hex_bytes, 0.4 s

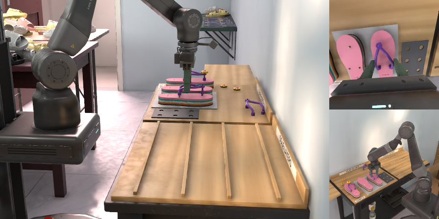R 77 378 1501, 0 100 0, -11 0 -99, 54. Base. Camera 459, 0 30 96, 100 1 0

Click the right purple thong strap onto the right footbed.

7FF80584580080080097D800800800
